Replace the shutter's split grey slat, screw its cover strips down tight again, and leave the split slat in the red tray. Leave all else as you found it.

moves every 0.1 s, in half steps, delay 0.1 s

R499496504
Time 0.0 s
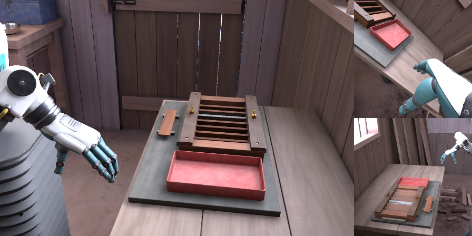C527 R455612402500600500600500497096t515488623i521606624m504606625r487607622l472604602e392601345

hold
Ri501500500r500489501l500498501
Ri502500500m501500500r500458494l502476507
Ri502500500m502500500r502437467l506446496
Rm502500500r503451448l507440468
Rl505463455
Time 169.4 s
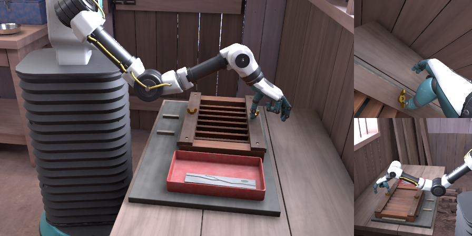C527 R577630507501600500599499487084t510499625i524598625m506598625r490540566l479540559e479609521

R513496530t505494499
R524496522t506497500
R528496511t507500500
R529494499t507503501
R524494487t506506502
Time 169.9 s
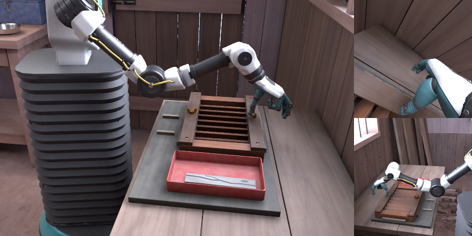C527 R581630512500600500599500488096t513488622i524598625m506598625r490540566l479540559e482607525

R518494477t503506502
R506496473t500507502
R495496470t496508502
R484496474t493507501
R474498479t491505501
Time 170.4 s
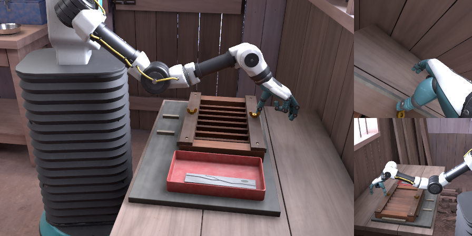C527 R584630508500600500599500487090t523494624i524598625m506598625r490540566l479540559e484604522

R469498491t489501500
R467498500t490497499
R470496513t493494498
R478496524t495492498
R489496530t499491498
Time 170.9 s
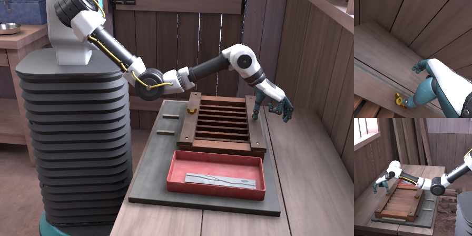C527 R578630506501600500599499487081t512503625i524598625m506598625r490540566l479540559e480609520

R500496533t502492499
R504496528t504492499
Rt507495500
R500496508t508498500
R501496504t508500501
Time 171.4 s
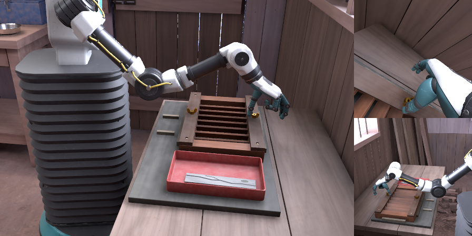C527 R578630511500600500599500488092t509491623i524598625m506598625r490540566l479540559e479609524

Rt507502501
Rt506503501
Rt505505501
hold
Rt504504501
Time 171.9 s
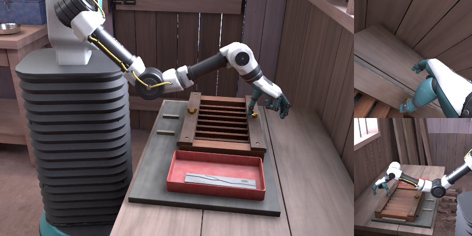C527 R578630511500600500599500488092t516492624i524598625m506598625r490540566l479540559e480609524

R500496502t503504501
R509496506
R520496511t502504501
R525496506t501504501
R526494494
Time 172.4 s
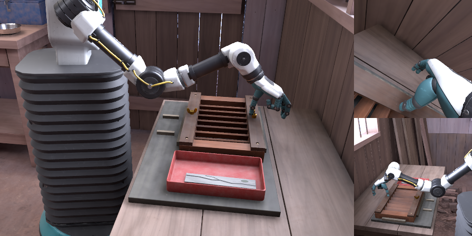C527 R580630512500600500599500488090t517494624i524598625m506598625r490540566l479540559e481608525

R521496480t499504501
R514496475
R503496472t497504501
R492494473
R481496477t495502500
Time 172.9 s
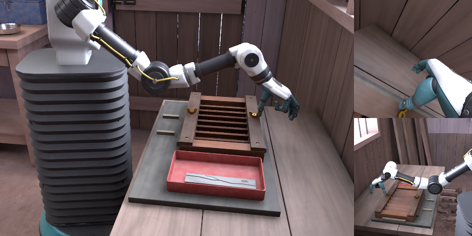C527 R585630508500600500599500487087t519496625i524598625m506598625r490540566l479540559e485604523

R471496483t494500499
R466498494t494498499
R468498507t495495499
R473498518t496493498
R481496526t498492498
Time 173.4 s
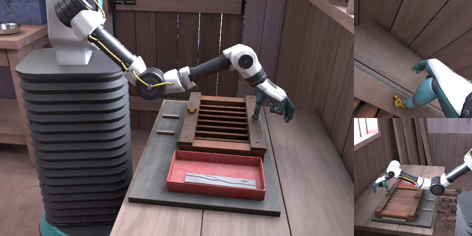C527 R579630505501600500599499487082t514502625i524598625m506598625r490540566l479540559e480608520

R491496531t501492498
R502494533t503493499
R513494530t504494499
R522494522t506497500
R526496510t507500501
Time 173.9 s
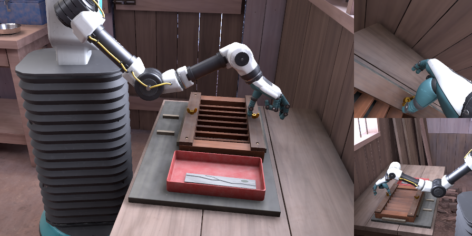C527 R578630511500600500599500488092t510492623i524598625m506598625r490540566l479540559e480609524

R529496499t507502502
R526496488t505505502
R518496477t503509502
R506496473t500510502
R497496470t497508501
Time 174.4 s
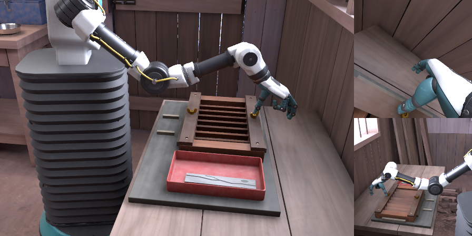C527 R584630510500600500599500488094t520490624i524598625m506598625r490540566l479540559e484604524

R484496474t495506501
R474496479t493504501
R469496491t492501500
R467496502t492497499
R470496513t494495499
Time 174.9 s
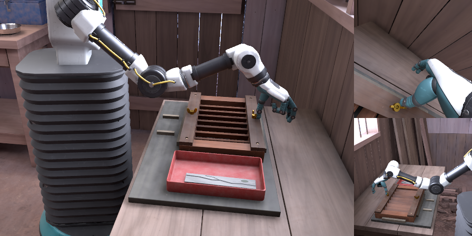C527 R581630505501600500599499487082t518502626i524598625m506598625r490540566l479540559e482606520

R476498521t495491498
R485498527t499490498
R495496528t502491498
R502496525t504493499
R506496520t505495499
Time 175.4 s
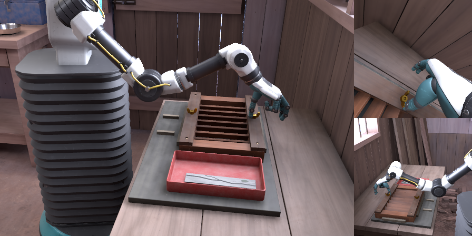C527 R577630509501600500599499488087t509496624i524598625m506598625r490540566l479540559e479610522

R506494516t507497500
R505494512t507499501
Rt507501501
R501496506t506503501
Rt506505501
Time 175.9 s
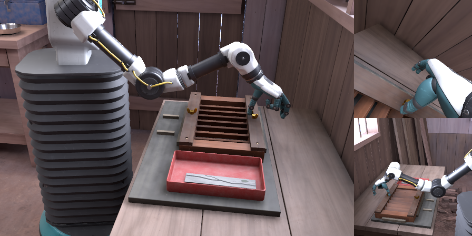C527 R579630512500600500599500488094t513490623i524598625m506598625r490540566l479540559e480609524

Rt505505501
Rt503505501
Rt502504501
hold
Rt501504501
